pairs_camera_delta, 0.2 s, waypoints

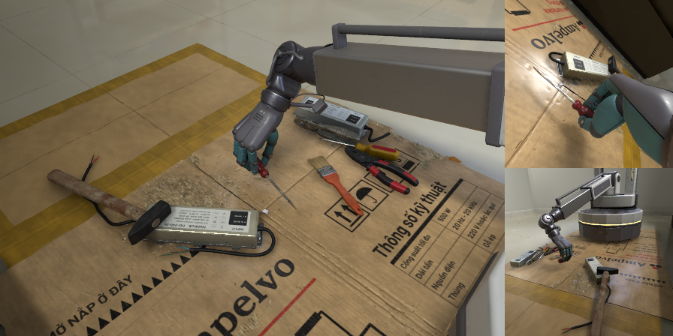R 11 -5 868, -1 71 71, -73 48 -49, 16, tips 15 28 122, 20 60 122, 4 60 123, -13 57 120, -28 56 107. Camera 655, 0 -73 -68

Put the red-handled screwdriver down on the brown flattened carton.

position x=+0 y=-8 z=-7 rotation rx=+5.5 ry=-3.9 rz=-1.6 grip=-14 thumb thumb_x=-3 thumb_y=+23 thumb_z=-9 index index_x=+0 index_y=-14 index_z=-4 middle middle_x=+0 middle_y=-6 middle_z=-3 ring ring_x=+1 ring_y=-4 ring_z=-1 little little_x=+0 little_y=+0 little_z=+0
